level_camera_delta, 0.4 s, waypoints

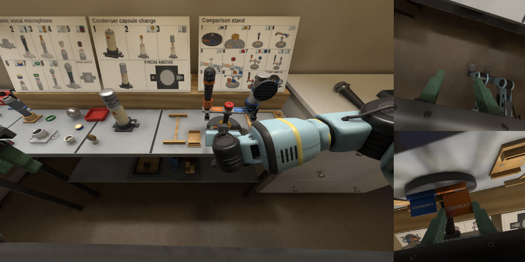R 88 394 356, 4 50 87, -100 0 5, 45. L -370 251 123, 0 100 0, 100 0 3, 52. Base. Head 1 49. Camera 461, 0 75 66, 100 0 0

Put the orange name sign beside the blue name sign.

R506507499500501500490 L500500500 B500500500 E501500
